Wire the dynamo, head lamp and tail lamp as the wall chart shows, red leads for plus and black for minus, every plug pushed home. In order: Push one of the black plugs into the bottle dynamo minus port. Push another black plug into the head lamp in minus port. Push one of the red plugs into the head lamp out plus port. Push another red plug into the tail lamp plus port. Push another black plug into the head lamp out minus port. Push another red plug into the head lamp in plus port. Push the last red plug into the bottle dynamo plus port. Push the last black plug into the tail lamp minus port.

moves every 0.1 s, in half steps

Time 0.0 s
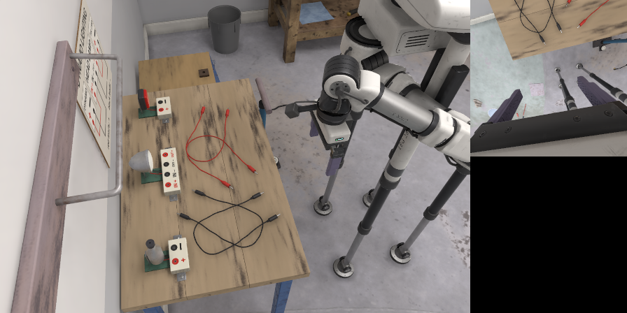C552 R551677390500600501483499598110e630660378

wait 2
R498498500
R494496502500502502500
R490492507500502504500
R489488509501502508500e492510495
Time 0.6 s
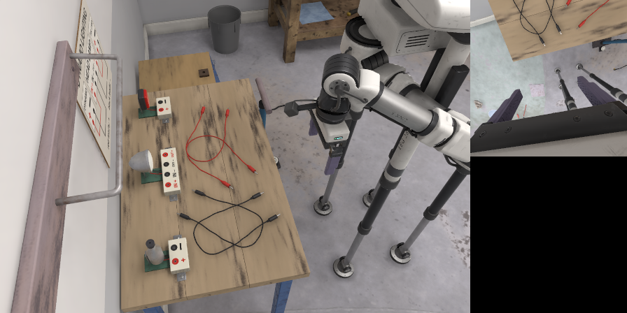C552 R550676391499600501483499599110e629660378

R485484511503502508500e487512491
R483482511503504510500e481516489
R479480515503504512500e479514489
R477476518503506514500e473516488
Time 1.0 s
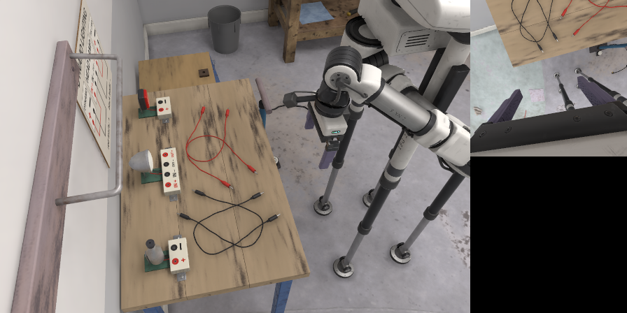C552 R547673393492600502486497599110e626662376

R475472522505506516500e471518484
R473468522505506516500e467518484
R474466526505506518500e465522484
R474462528507508520500e459522485
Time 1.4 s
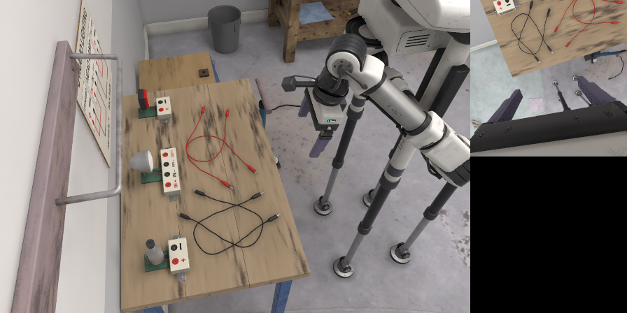C552 R541667397481598505491493599110e619666373

R476458532509508521500e461522487
R478456534512510523500e457526487
R482454535512510525500e449532487
R484454535514512525500e447536487
